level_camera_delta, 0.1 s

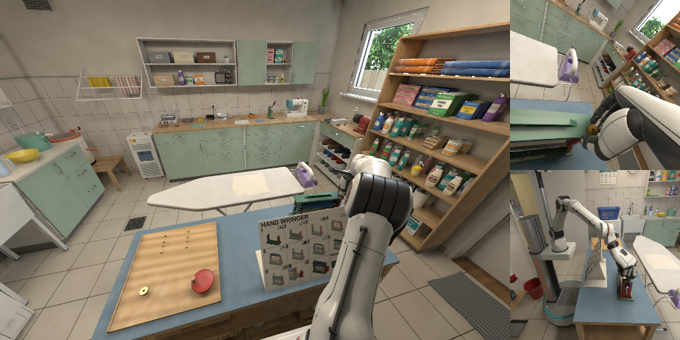R 480 612 734, 0 100 -1, 39 1 92, 26, tips 31 42 176, 26 94 178, 0 84 178, -14 60 88, -31 58 79. Base. Camera 816, 0 53 85, 100 0 0

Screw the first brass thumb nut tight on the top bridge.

R500500500500500500503t482499500i515492500m513510500r500500500l500500500 B500500500
